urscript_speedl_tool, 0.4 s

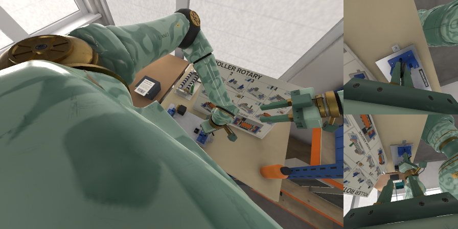R 326 375 204, -62 75 23, -35 0 -94, 41. L 185 584 210, -1 100 -1, -94 -2 -34, 5. Base. Head 50 62. Camera 663, 0 88 47, 100 0 0

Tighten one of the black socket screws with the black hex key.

speedl(in_tool([0.000, 0.000, 0.000, 0.00, 0.00, 0.00]), a=5) # right
rq_move(161) # right
speedl(in_tool([0.000, -0.002, -0.022, 0.01, -0.01, 0.92]), a=5) # left
rq_move(255) # left
set_base([0.000, 0.000, 0.000])
set_head([0.00, 0.00])
